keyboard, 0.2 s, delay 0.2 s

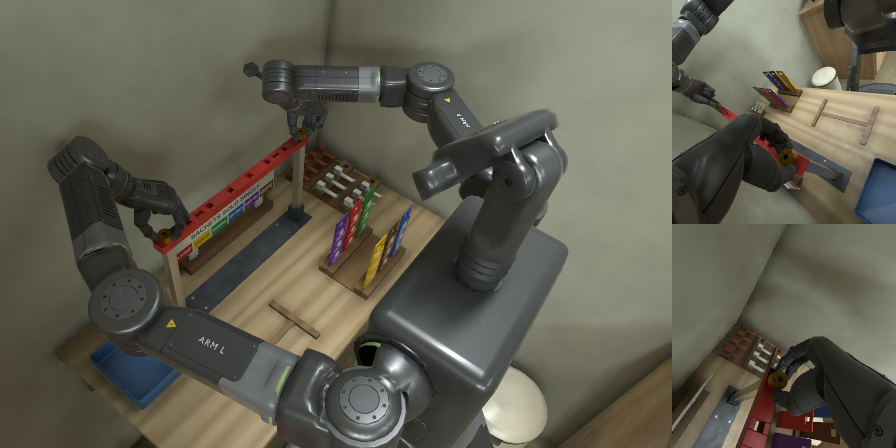R 9 813 1012, 0 100 0, 63 0 78, 19, tips 15 29 124, 24 65 125, 6 61 125, -10 43 56, -22 42 51. L -244 812 664, 2 100 1, -93 2 -36, 20, tips 14 -29 124, 24 -63 126, 7 -64 125, -10 -43 56, -22 -42 51. Base. Camera 1127, 8 74 66, 99 -11 0

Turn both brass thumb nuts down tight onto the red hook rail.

R> x15 thumb 0 -1 0 L> x14 thumb -1 2 1 index 0 -2 1 middle 0 -2 1
